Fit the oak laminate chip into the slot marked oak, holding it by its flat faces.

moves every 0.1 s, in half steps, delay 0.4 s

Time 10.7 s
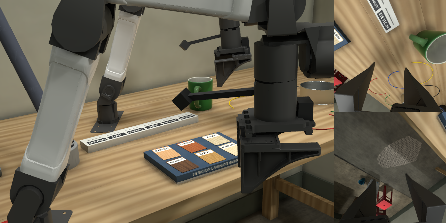C518 R526572383497600501504499600075 L534572531499600499505501600075

hold
R498502520503496500500
R496504550504490498496
R493512581508482499500
R489518607510474501497
R491518620510470501500
R496514626511470499497
R497518628511472499500
R497522628511472502500
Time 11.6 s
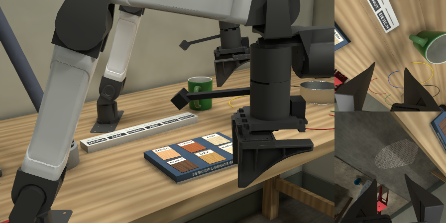C518 R525574393496600504496496600068 L534572531499600499505501600075

R498526626511470502500
R497528625510470501500
R495534621510470501500
R496546616511470499500
R497548598510474501500
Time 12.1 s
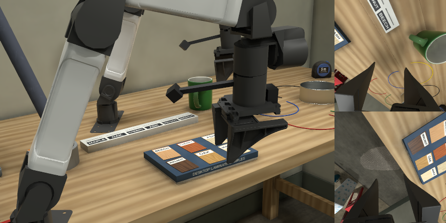C518 R523578424494599511470487594065 L534572531499600499505501600075

R498540572507482501500
R499526547
R500514527503494500500
hold
R502506510503498500500
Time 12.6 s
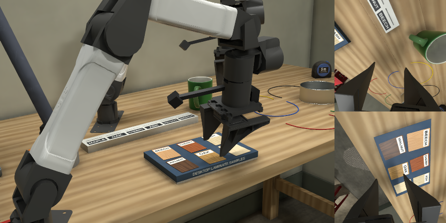C518 R522585445490598516452482586065 L534572531499600499505501600075

hold
hold
hold
R505520497497496503500
R512534486493492505500
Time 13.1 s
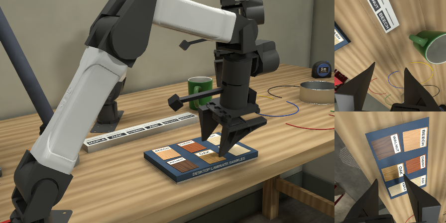C518 R522587448491598517449481584065 L534572531499600499505501600075

R512548489492490506500
R512552489495492506500
R513546485
R514534478499498502500
R518524468497500500497
R523520459
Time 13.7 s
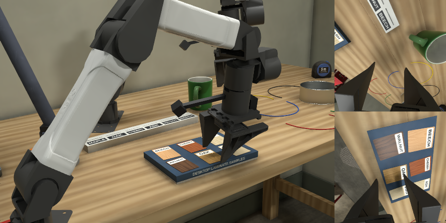C518 R523592447488598513446482583065 L534572531499600499505501600075

R528518453
R531518453
R527518460
R522518469494498498500
R515518476
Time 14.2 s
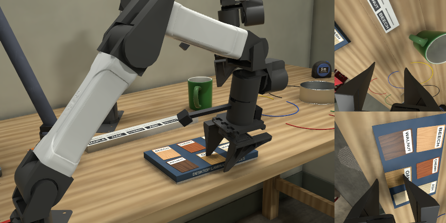C518 R525595445485598515446480581062 L534572531499600499505501600075

hold
hold
hold
hold
hold
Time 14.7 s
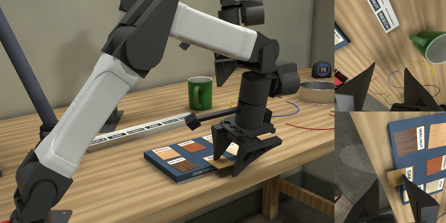C518 R528595440485598515446480581062 L534572531499600499505501600075

R513504482509502502497
R514492483525504508500
R513486485535508512494
R508484491539508513488
R504486495542506513500
R501490496543506511495
R501492496545508513500
R503496497545508513494
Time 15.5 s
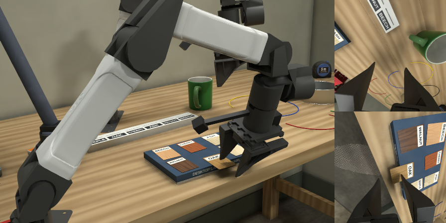C518 R530593438481593530450464579047 L534572531499600499505501600075

R505498497545508513500
R503506497543508514494
R498514496544508517500
R498516496542508518496
R498514496538508517500
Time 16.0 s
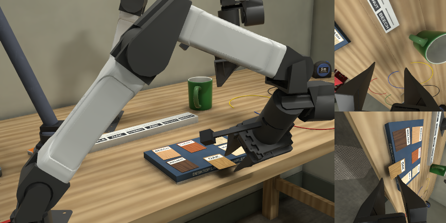C518 R531590437475573564460432561036 L534572531499600499505501600075

R498510499532506515500
R500506500522504508500
hold
hold
hold
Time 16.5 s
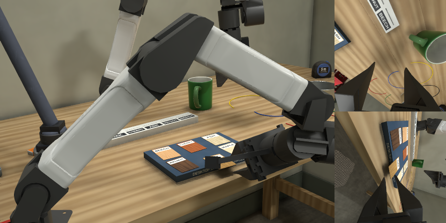C518 R531592437472547584471413539026 L534572531499600499505501600075

hold
hold
R495500514503502503500
R488498529
R481498537503504505500
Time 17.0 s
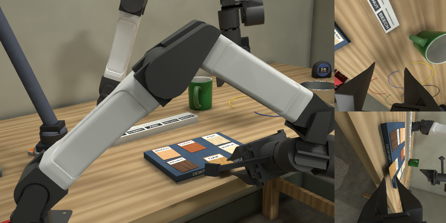C518 R530592437471544585472411536026 L534572531499600499505501600075

R479492540505504504500
R483486541506504502500
R488482538504504501496
R496472526504502498500
R501464514504502498483
R501460508
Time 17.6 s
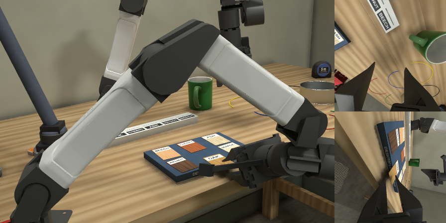C518 R528594442471542586477410536026 L534572531499600499505501600075

R498460509503500500492
R498464509
R500478506
R500480506
R500474506
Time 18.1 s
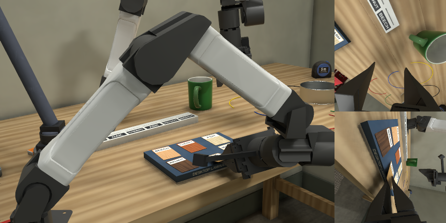C518 R526591446473541587478409536008 L534572531499600499505501600075

R499458507
R496446507
R496452507
hold
R502482504
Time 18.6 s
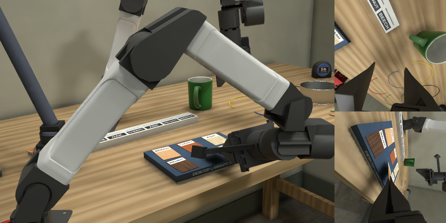C518 R526587447473539588480408535000 L534572531499600499505501600075

hold
hold
R483486522491498492500
R463484542482498487500
R440478559473498479500
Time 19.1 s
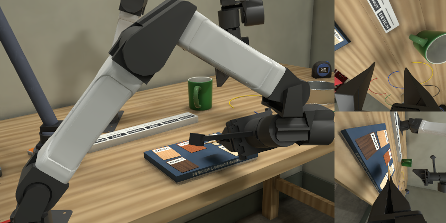C518 R525582448473540588479409535000 L534572531499600499505501600075

R432474568469498475500
R428474570466498475500
R427480569466500475500
R422484562463500476500
R418484561464500474500
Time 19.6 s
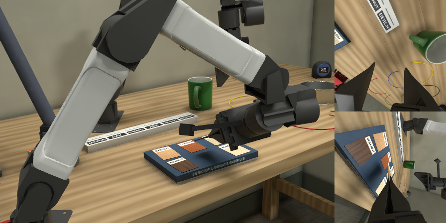C518 R520581454475549583473414543000 L534572531499600499505501600075

R418476561466498473500
R419476559467498474500
R419484556463500476500
R417492555463500476500
R416492554464498474500
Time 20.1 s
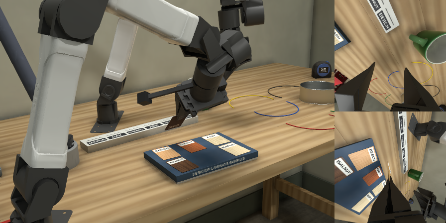C518 R501576471488576564455438565000 L534572531499600499505501600075

R415496551463498476500
R412500545462498477500
R409504543463498478500
R415508537466498478500
R424512532470498479500
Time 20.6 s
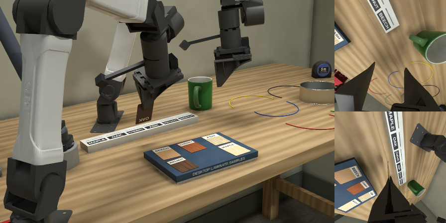C518 R482574484504591540444469577000 L534572531499600499505501600075

R447520520478500486500
R471528509487500494500
R486524504
R494516500
R499514502
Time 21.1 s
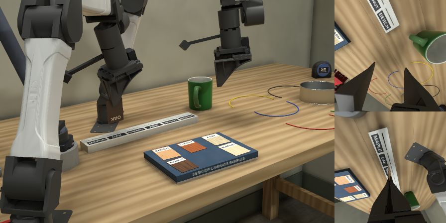C518 R465574492520596518440497580000 L534572531499600499505501600075

R500514500
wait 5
R514508496497498497500
R527506494494496498500
R524512494493496496500
R522518496494498498500
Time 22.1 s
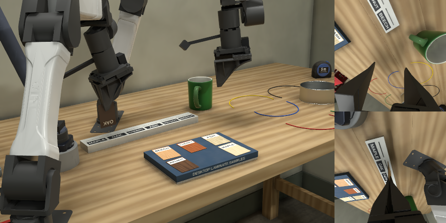C518 R461577493522597514440502580000 L534572531499600499505501600075

R515518498
R511516499
hold
hold
hold
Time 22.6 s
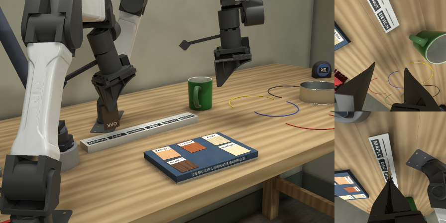C518 R464578493523597512438505578000 L534572531499600499505501600075

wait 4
R507510498498502499500
hold
R507512498501504498500
R507514498
R507514498501504498500
R507506498
R507504501
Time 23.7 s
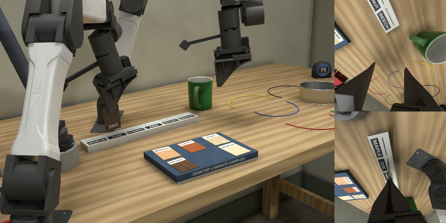C518 R464579493523597512438505578000 L534572531499600499505501600075

R507504498
hold
R508496499
hold
hold
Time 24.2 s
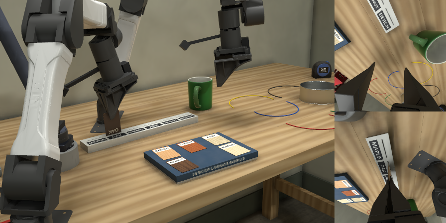C518 R464583493523597512439505579000 L534572531499600499505501600075

R506506500499502502500
R503518500495500506500
R504526498492500509500
R504530498491500508500
R505524497492500506500
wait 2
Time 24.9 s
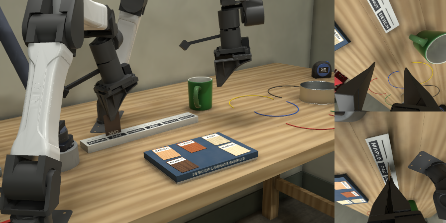C518 R464584492522597511438505579000 L534572531499600499505501600075

hold
R503522497492500503530
R503516497
R498498496496500502500
R493468496506500500500
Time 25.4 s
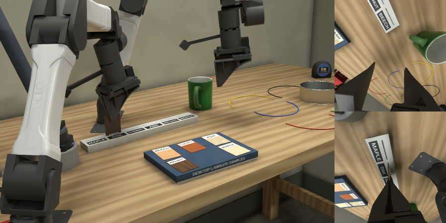C518 R464585493519598509438504578000 L534572531499600499505501600075

R493440502511502496500
R495412503515502498500
R493394502520500496500
R490390502521500494500
R490412499521500494500
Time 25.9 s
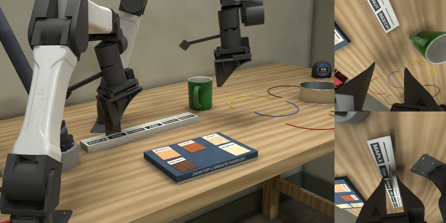C518 R463584492518598508438505578030 L534572531499600499505501600075

R493444499515500495500
R496470499
R496484499504500498500
hold
hold
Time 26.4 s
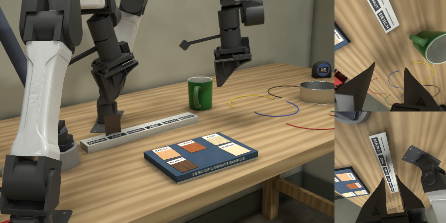C518 R463568492520596518439498579030 L534572531499600499505501600075

hold
hold
hold
hold
hold
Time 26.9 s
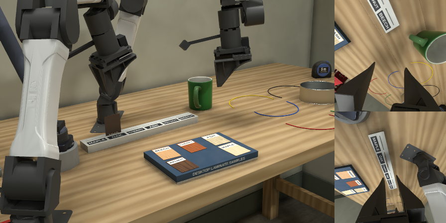C518 R462565492521596520438497579030 L534572531499600499505501600075

hold
hold
hold
hold
hold
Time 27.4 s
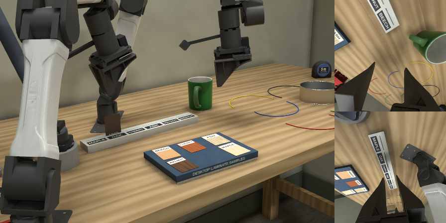C518 R462565492521596520438497579030 L534572531499600499505501600075

done
